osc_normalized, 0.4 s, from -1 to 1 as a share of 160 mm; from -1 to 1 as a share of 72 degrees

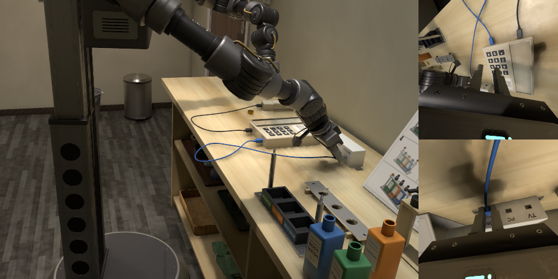R 731 -151 31, 60 12 -79, -19 98 0, 13. L 534 62 164, 5 -50 -86, 33 82 -46, 24. Base. Camera 185 -1371 615, 10 91 -40, 100 -8 5

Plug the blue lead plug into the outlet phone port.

[0.010, 0.003, 0.002, 0.000, 0.000, 0.000, 1.00, 0.000, 0.000, 0.000, 0.000, 0.000, 0.000, 0.57, 0.000, 0.000, 0.000]
